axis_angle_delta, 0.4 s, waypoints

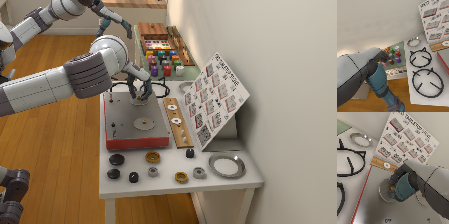R 738 108 91, -1 -1 -100, 96 -28 -1, 19, tips 21 38 154, 34 78 155, 9 78 154. L 643 415 244, 1 0 -100, -94 -34 -1, 119, tips 22 29 142, 30 -145 144, 6 -145 145. Base. Camera 576 -1195 843, 19 82 -53, 98 -18 8

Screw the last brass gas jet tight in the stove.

right position: -0.1 -0.1 0.0; rotation: 0.03 0.00 1.00 44.8; gripper: 0.7; thumb: 0.0 0.7 0.0; index: 0.0 -0.7 0.0; middle: 0.0 -0.4 0.1
left position: 0.0 0.0 0.0; rotation: 0.85 0.44 0.28 0.1; thumb: 0.0 0.1 0.0; index: 0.0 0.0 -0.1; middle: 0.0 0.0 0.0
base: 0.0 0.0 0.0
